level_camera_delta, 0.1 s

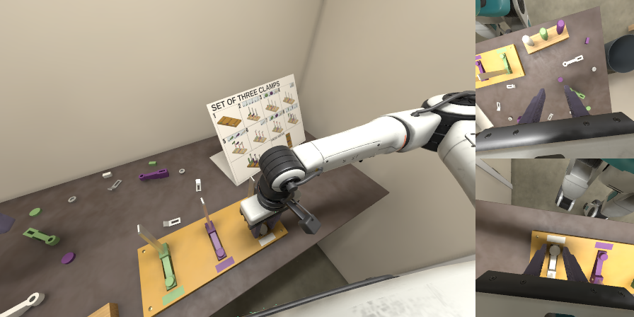R 71 468 181, 0 100 0, -89 0 -46, 42. L -421 271 101, 0 100 0, -93 0 -36, 50. Base. Camera 1339, 0 72 70, 100 0 0

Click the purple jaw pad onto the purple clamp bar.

R511479504500502500508 L493529503500504500505
